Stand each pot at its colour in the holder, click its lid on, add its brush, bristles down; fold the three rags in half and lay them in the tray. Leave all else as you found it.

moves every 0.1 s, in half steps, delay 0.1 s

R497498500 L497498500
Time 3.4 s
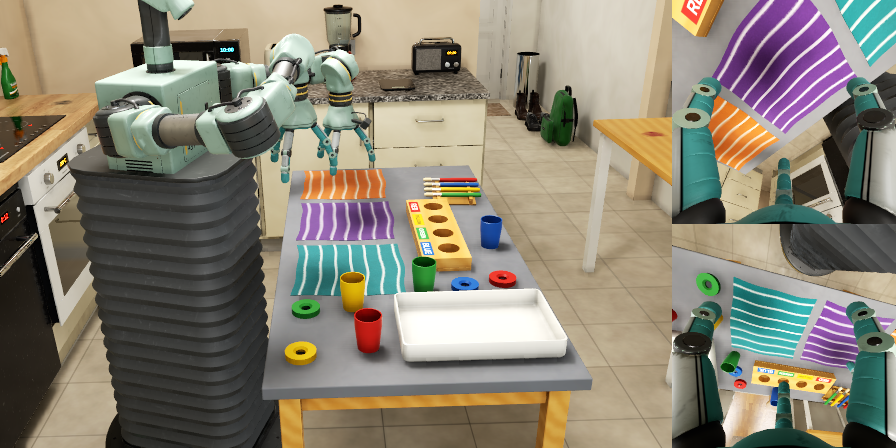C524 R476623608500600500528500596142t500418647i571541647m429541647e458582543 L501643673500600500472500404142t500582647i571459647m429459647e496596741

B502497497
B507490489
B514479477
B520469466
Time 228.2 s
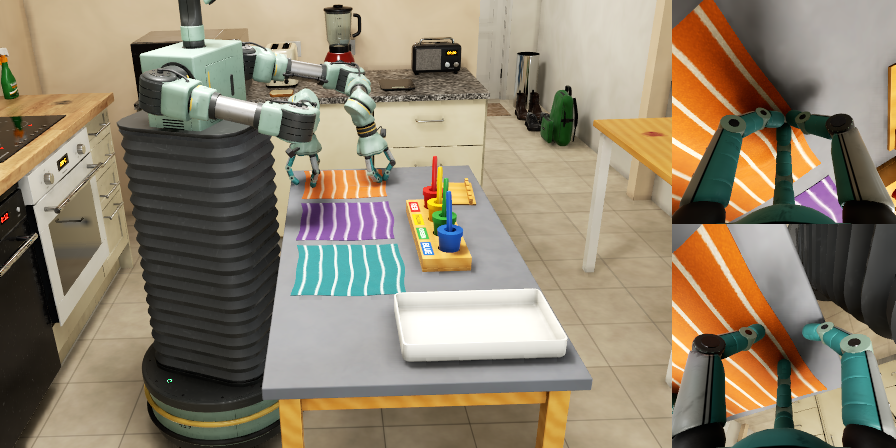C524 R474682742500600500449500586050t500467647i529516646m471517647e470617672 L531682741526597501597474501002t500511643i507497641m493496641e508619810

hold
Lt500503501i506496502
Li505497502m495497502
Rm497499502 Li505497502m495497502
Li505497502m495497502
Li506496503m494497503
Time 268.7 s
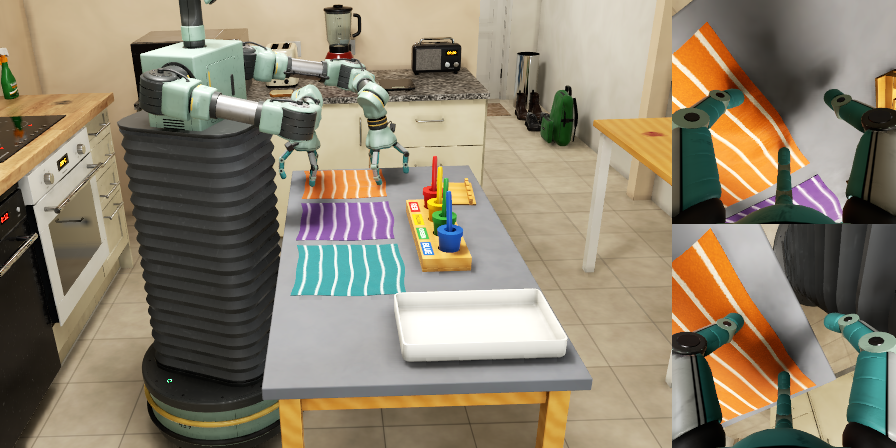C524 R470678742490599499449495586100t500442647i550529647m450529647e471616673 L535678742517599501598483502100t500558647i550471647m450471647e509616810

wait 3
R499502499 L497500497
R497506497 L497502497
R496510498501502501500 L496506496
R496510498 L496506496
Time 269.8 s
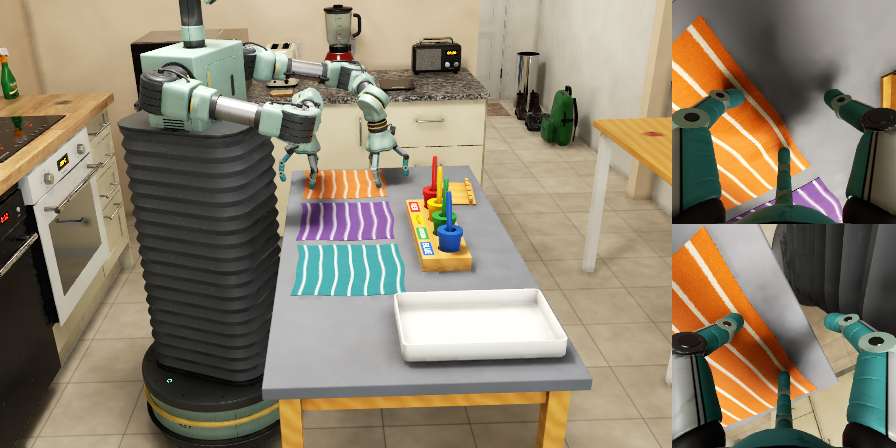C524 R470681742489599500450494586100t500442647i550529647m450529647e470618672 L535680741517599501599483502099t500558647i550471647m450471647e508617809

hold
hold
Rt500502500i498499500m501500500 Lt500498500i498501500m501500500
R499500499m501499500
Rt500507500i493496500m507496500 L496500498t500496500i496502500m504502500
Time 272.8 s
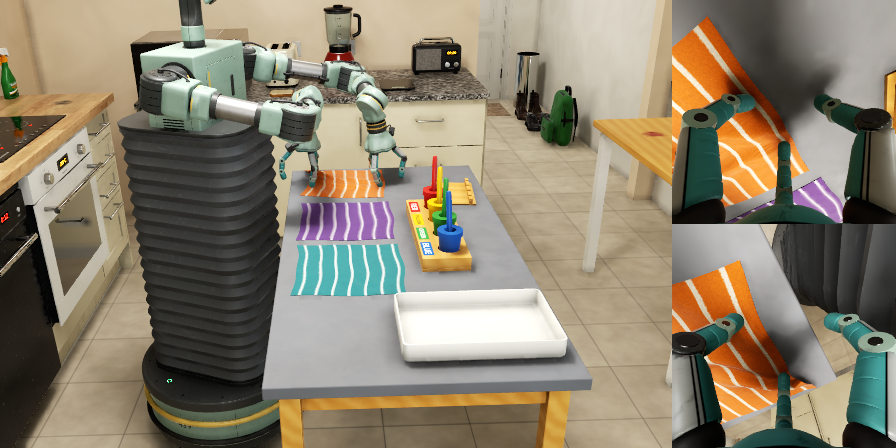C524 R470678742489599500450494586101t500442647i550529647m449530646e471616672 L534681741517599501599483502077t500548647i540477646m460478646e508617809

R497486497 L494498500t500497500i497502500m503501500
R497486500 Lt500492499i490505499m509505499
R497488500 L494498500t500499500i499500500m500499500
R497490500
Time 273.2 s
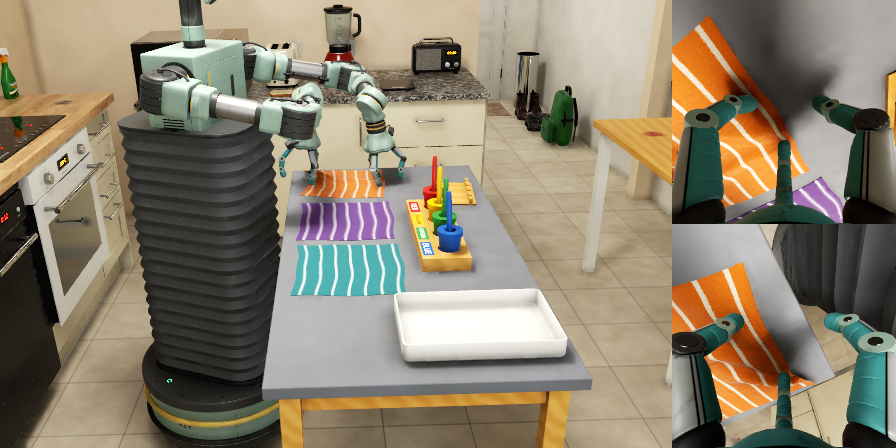C524 R470677742489599500450494586101t500442647i550529647m449530646e471615672 L534681741517599501599483502067t500543646i535480646m465480646e508617809

Lm495497501
Lm496497500
Lt500498500i500500501m498498501
L496498498t500498500i499500500
Lt500497500i497502500m503502500
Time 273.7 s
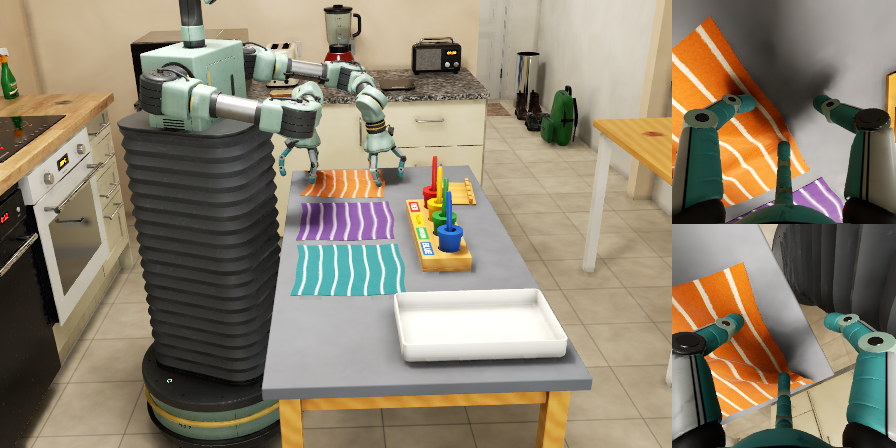C524 R470676742489599500450494586101t500442647i550529647m449530646e471615672 L534681741517599501598483502072t500544647i538478647m462478647e508617809

Lt500488498i485509497m515509497
L494498500t500498500i498501500m502501500
L494498500t500489498i488507497m513507497
Lt500501501i503498501m497498501
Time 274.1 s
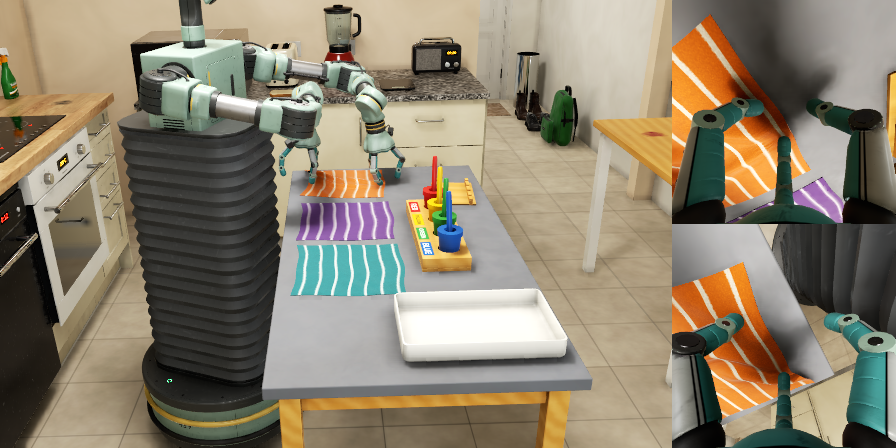C524 R470676742489599500450494586101t500442647i550529647m449530646e471615672 L533681741517599501599483502055t500537646i530482646m470483646e508617810

L494498500t500502501
hold
Lt500500501i501499501m499499501
L496498498t500499500
L494498497t500497500i497502500m502501500
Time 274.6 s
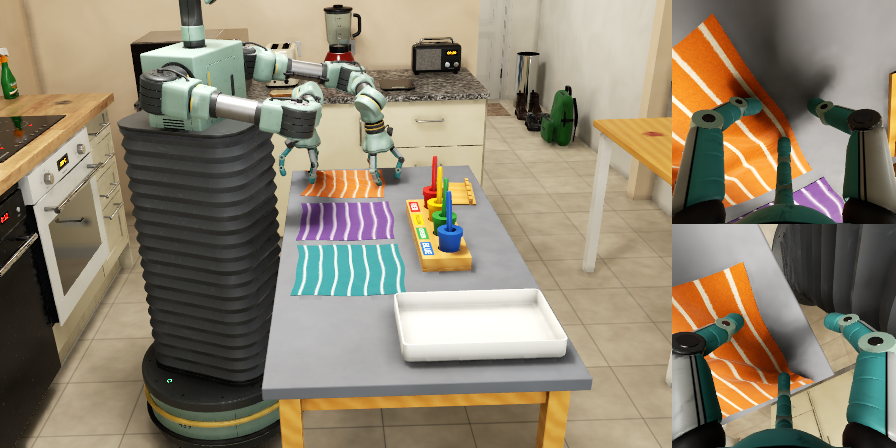C524 R470676742489599500450494586101t500442647i550529647m449530646e471615672 L533681741517598501598483502058t500537647i532481647m469482646e508618810

Lt500489497i487508496m513507496
Lt500496499i495503499m505502499
Lt500502500i502499501m497498501
L497496500t500505501
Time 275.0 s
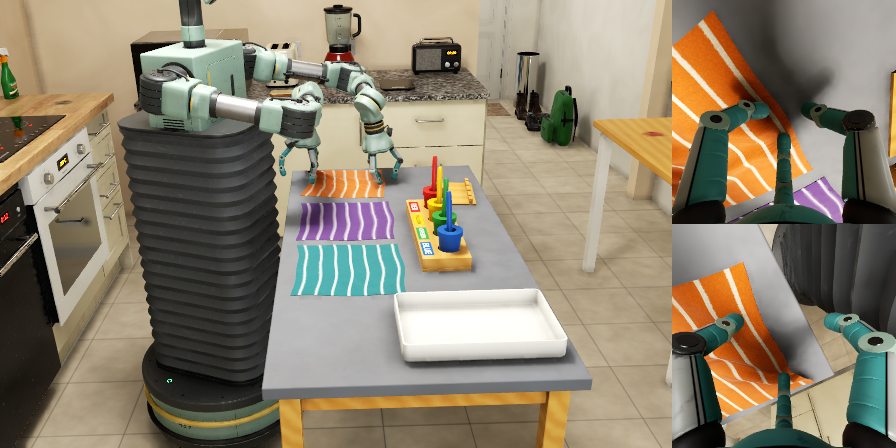C524 R470676742489599500450494586101t500442647i550529647m449530646e471615672 L533681741517599501598483502045t500532646i526485646m474485645e508618809

hold
hold
Li503498500
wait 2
R500498500500496500500t500504500i496498500m505497500
R501498501501492499500 L496498498m498499500
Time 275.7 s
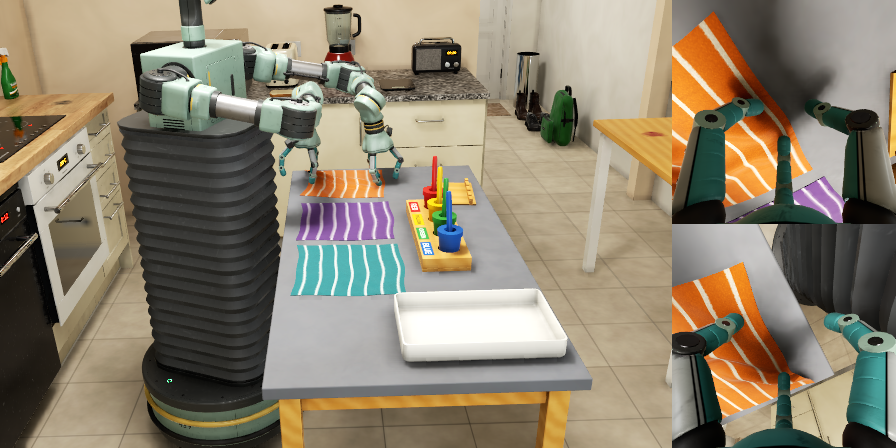C524 R470676742489599500450494586100t500442647i550529647m449529646e471615672 L533681741517599501598483502054t500535646i531482646m470483646e508618810

R506496503500484497500i496498500m505497500 Lm498499500
R508494503502476496500t500502500i496498500m504497500 Lm498499501
R513492505500468494500
R515492505502462493500t500502500
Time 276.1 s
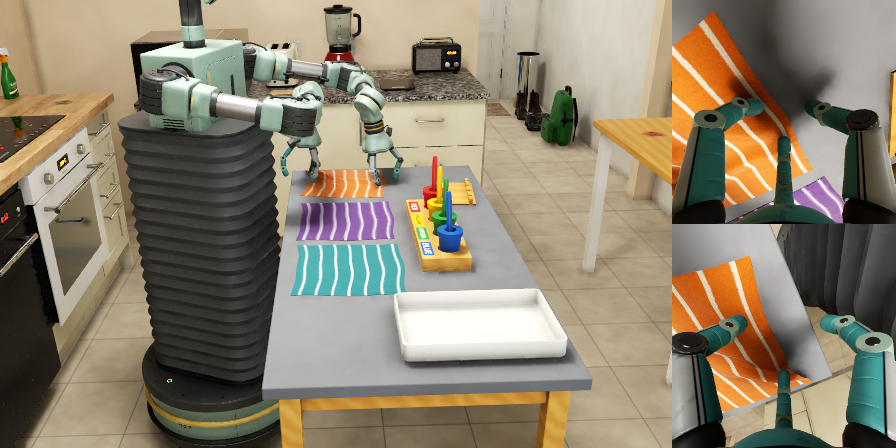C524 R472676742490600499441495581089t500446647i545526647m455526646e472612673 L533681741517598501598483502054t500535646i531483646m470483646e508618810

R517492506502458493500t500499500i500499500m501500500
R518492508503458492500t500508500i489493499m512494499 Li500500501
R518492508503456492500t500503500i499499500m501500500 Li499500500
R518494508503456492500t500510499i490495498m509495499 Lm498498501
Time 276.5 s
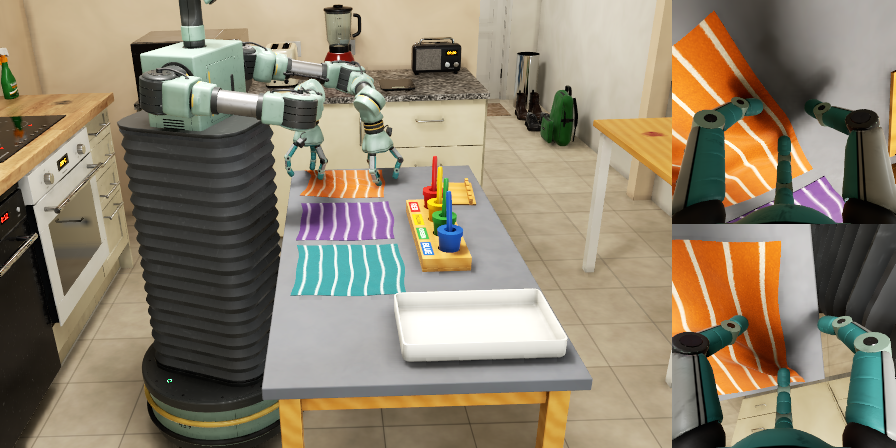C524 R475675744495600499423497564077t500451647i540522646m461522646e472608675 L533681741517599501598483502054t500535646i531482647m470483647e508618810

R518494508502456493500t500498500i504503500m495503501
R518494508502456493500t500497500
R518496508502456496500
R518498505502456496500
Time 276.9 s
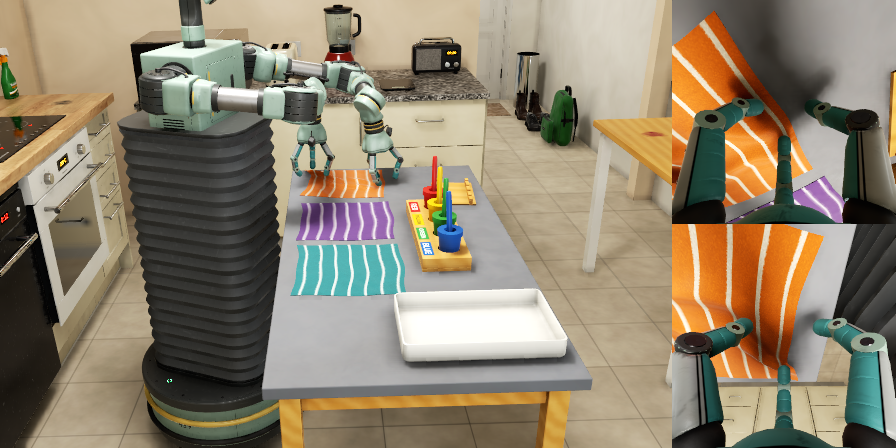C524 R479674745499600499409499542081t500451646i541524646m458524647e473605677 L533681741517599501598483502054t500535646i530482646m470483647e508618810

R518502505501456499500
R517504506501456499500 Lm498497500
R517504506500458500500
R513504505500462500500
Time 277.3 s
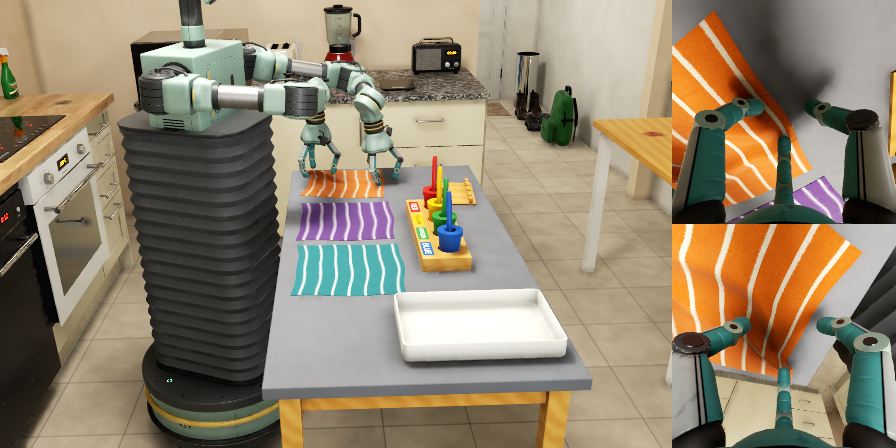C524 R482675747500600500401500517083t500450646i543525646m457525647e473603679 L533681741517599501598483502054t500535646i530482646m470483647e508618810

R511508503500470500500
R506514503500480500500
R504520502501488499500
R500522500
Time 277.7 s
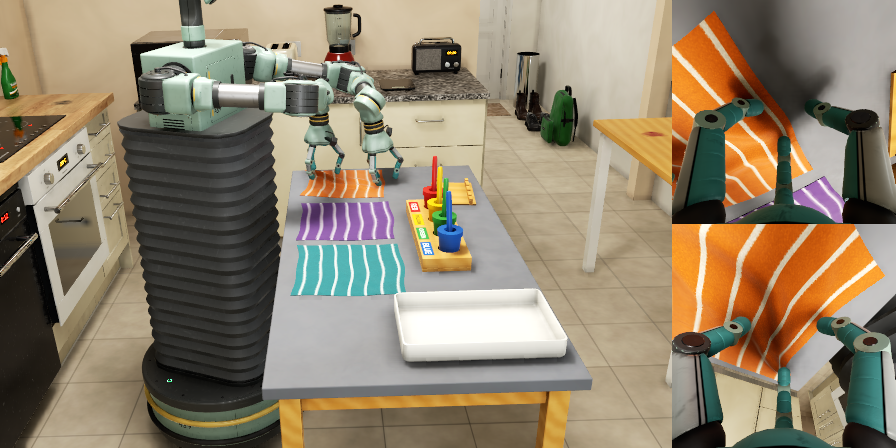C524 R485677747500600500400500500083t500450646i543525646m457525647e473603680 L533681741517599501598483502054t500535646i530482646m470483646e508618809

R499516499
Lm498498501
hold
hold
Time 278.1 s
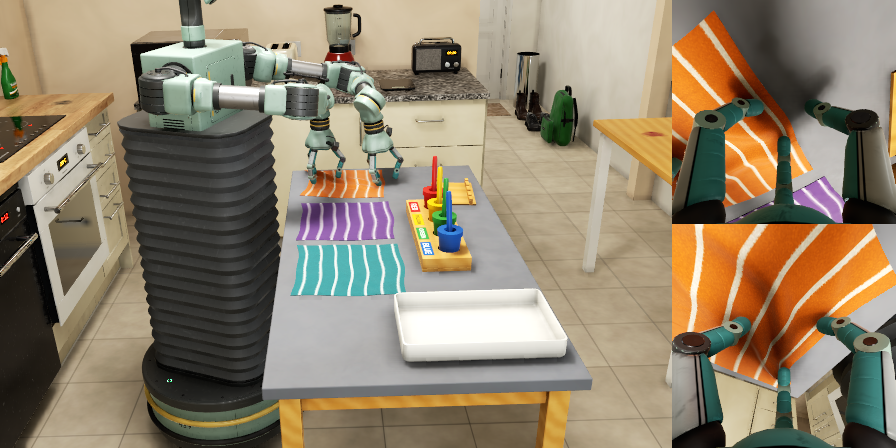C524 R485680747500600500400500499083t500450646i543525646m457525647e473605680 L533681741517599501598483502054t500535646i530482646m470483646e508618809

R496504498
R496508498
R496512498
R499508499
R499504499
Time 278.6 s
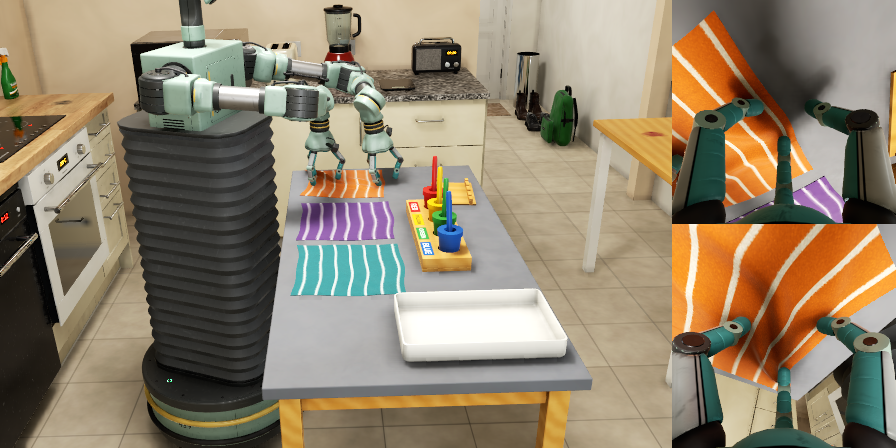C524 R485682747500600500400500499083t500450646i543525646m457525647e473606680 L533681741517599501598483502054t500535646i530482646m470483646e508618809

R499502499 Lm498497501
hold
Rt500504500i495497500m505497500
Rt500511499i487492498m513492498
Rt500517498i479488496m521488496
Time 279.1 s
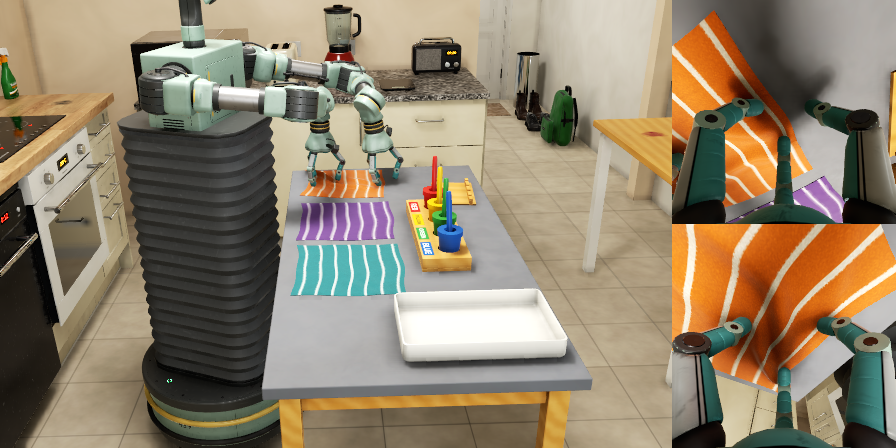C524 R485682747500600500400500499076t500455646i540523646m460524646e473606680 L533681741517598501598483502054t500535646i530482646m470482647e508618810

Ri483490497m518489496
Rt500509499m511494498
Rt500505500i497498501m503498501
Ri500500501 L497498500
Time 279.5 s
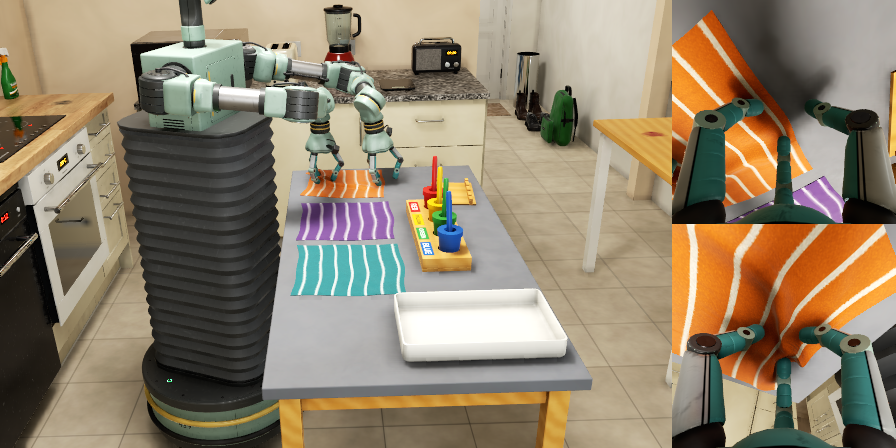C524 R485682747500600500400500499042t500468645i523514643m477514644e473606680 L533681741517599501599483502054t500535646i530482646m470482647e508618810

Rt500498501i504502502m496502502
Rt500490501i511507502m489507502
Rt500485501i516509502m484509502 Lm498498501
R497498500t500486501i515509502m484509502
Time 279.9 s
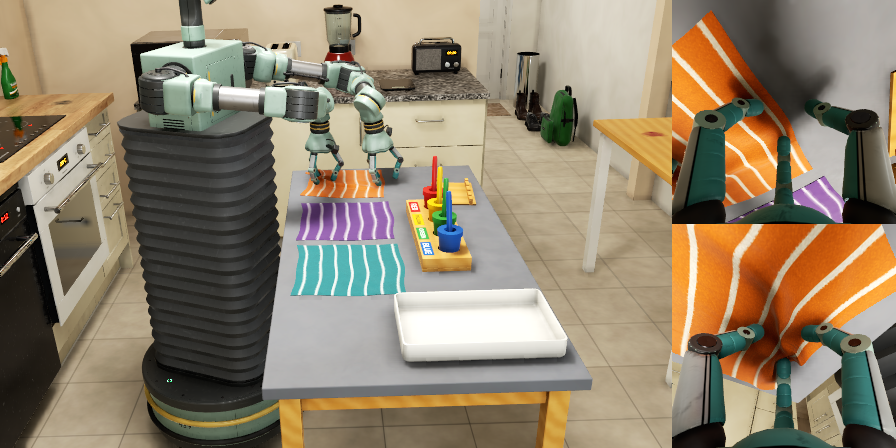C524 R485682747500600500400500499057t500460646i531518645m470517645e473606680 L533681741517599501598483502054t500535646i530482646m470482647e508618810

Rt500492501i514508501m486508501
Rt500498501i511506501m488507501
Ri510505500m490506500
Ri503502501m497502501
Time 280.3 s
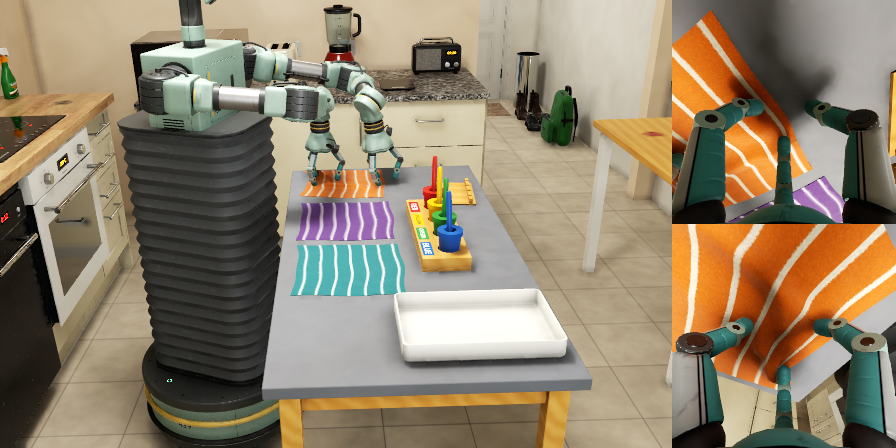C524 R485682747500600500400500499079t500453647i541524646m459524646e473606680 L533681741517599501599483502054t500535646i530482646m469482647e508618810

Rt500507499i491495499m510494499
Rt500516496i479488495m523487495
Rt500524493i468482489m534481489
Rt500518496i477487493m523487493 Lm499498500
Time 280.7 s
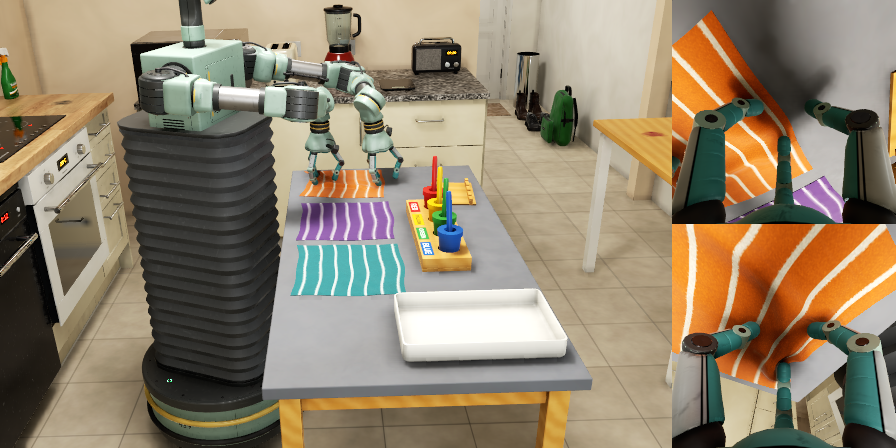C524 R485682747500600500400500499039t500469643i522513642m478513642e473606680 L533681741517599501598483502054t500535646i530482646m469482647e508618810

Rt500508499i491495499m508495498
Rt500500502i502501503m498501503
Rt500490504i512507506m488507506
Rt500483504i521512506m479512506
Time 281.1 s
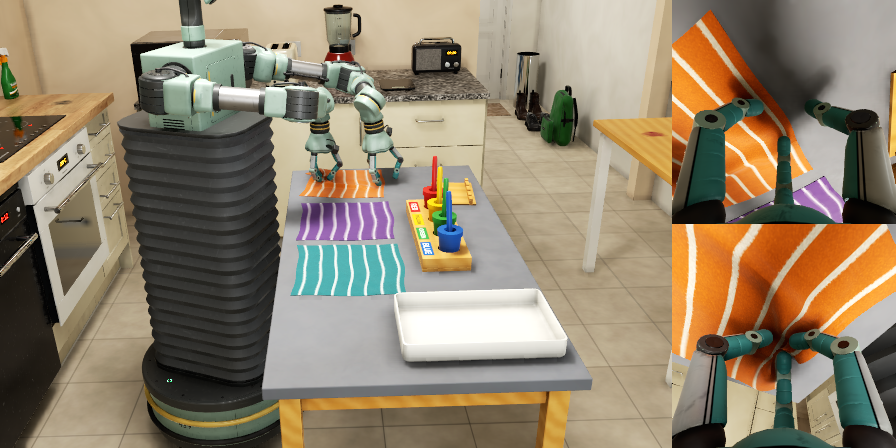C524 R485682747500600500400500499027t500474644i517510642m484510642e473606680 L533681741517599501599483502054t500535646i530482646m469482647e508618810

Rt500482503i521512505m479512505
Rt500486501
Rt500491500i511506501m489506501
Rt500498500i509505501m491505501
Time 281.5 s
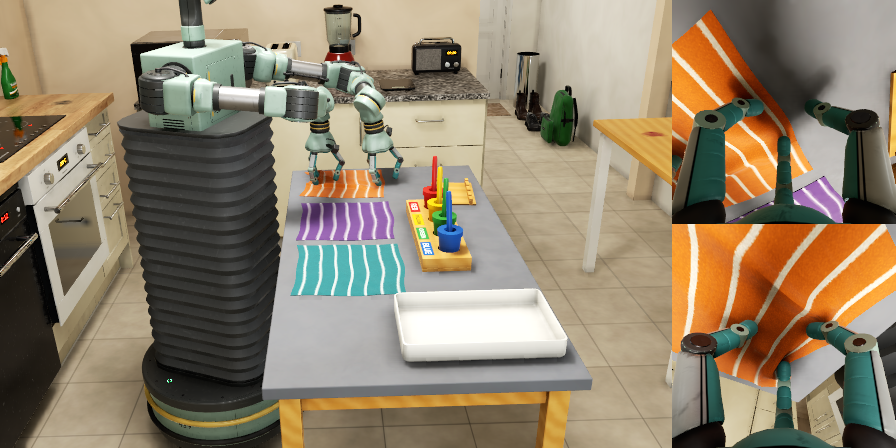C524 R485682747500600500400500499065t500456646i533519646m467519646e473606680 L533681741517599501598483502054t500535646i530482646m469482646e508618810

Ri509505500m491505500
Rt500503501i507504501m494503501
Rt500503500i506503501
Ri498499500m503498500
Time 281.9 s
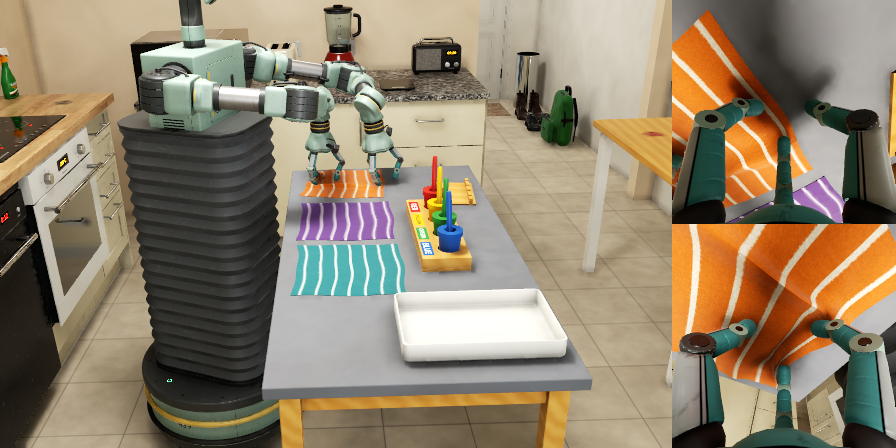C524 R485682748500600500400500499071t500457647i537521646m461522646e473606680 L533681741517599501599483502054t500535646i530482646m469482647e508618810

Rt500515496i481489495m520488495
Rt500527491i466480486m535480486
Rt500528490i466480483m536480483
Rt500487504i515509505m486508505
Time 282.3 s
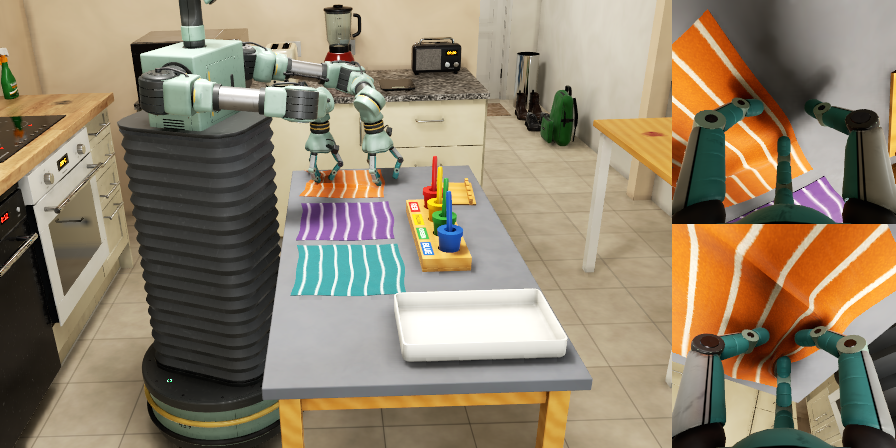C524 R485682747500600500400500499008t500483639i507504635m491505636e473606680 L533681741517599501599483502054t500535646i530482646m469482646e508618810

Rt500479508i526515511m475514511 Lm500499501
Ri525515510
Rt500491501m490506502
Rt500484502i496498500m503499500
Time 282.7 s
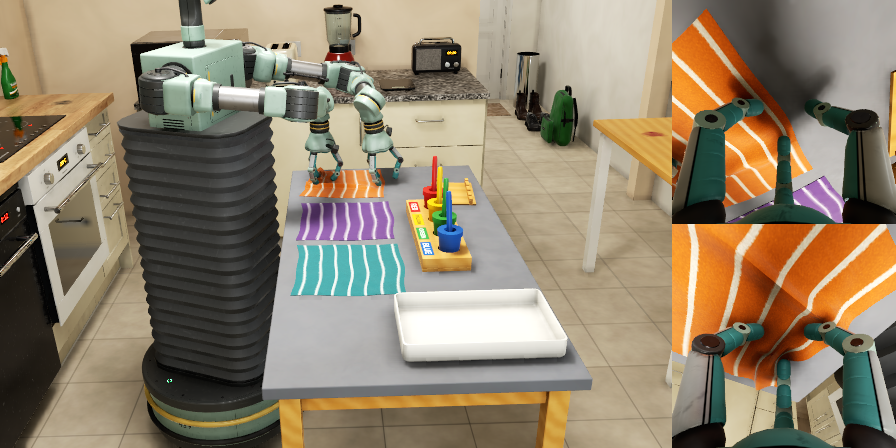C524 R485682747500600500400500499055t500465646i531518646m469517646e473606680 L532681741517598501598483502054t500535646i530482646m470483647e508618810

Rt500484502i479488493m521488493
Rt500513495i455474477m545474477
Rt500514495i467481484m534480484 Lm499498500
Rt500509497i486492497m514492497
